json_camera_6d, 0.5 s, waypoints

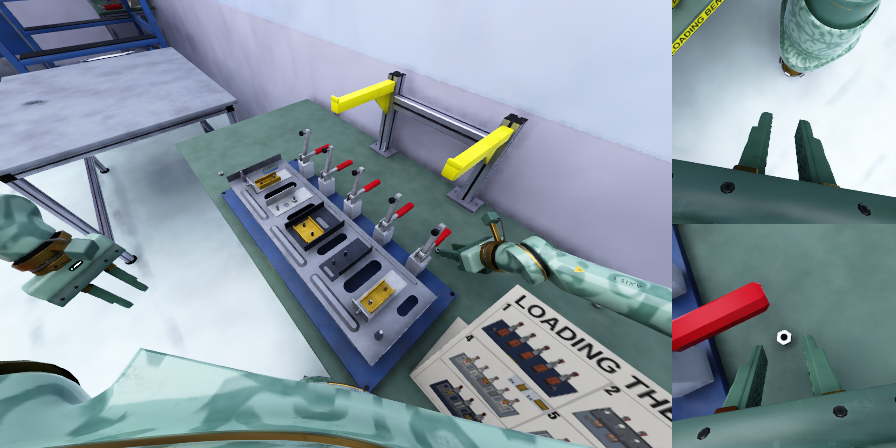R 321 73 628, -26 2 96, 90 -34 25, 36. L -398 137 437, 34 67 66, -34 74 -58, 24. Base. Head 10 52. Camera 588, 0 -62 -79
{"right": {"position": [0.321, 0.073, 0.628], "rotation": [-0.337, -0.939, -0.075, 0.904, -0.345, 0.251], "gripper": 0.036}, "left": {"position": [-0.398, 0.137, 0.437], "rotation": [0.878, 0.026, -0.477, -0.339, 0.738, -0.583], "gripper": 0.024}, "base": [0.000, 0.000, 0.000], "head": [0.175, 0.907]}

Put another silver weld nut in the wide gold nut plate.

{"right": {"position": [0.308, 0.073, 0.668], "rotation": [-0.331, -0.941, -0.075, 0.905, -0.339, 0.257], "gripper": 0.036}, "left": {"position": [-0.398, 0.138, 0.438], "rotation": [0.883, 0.027, -0.469, -0.331, 0.743, -0.582], "gripper": 0.024}, "base": [0.000, 0.000, 0.001], "head": [0.175, 0.907]}
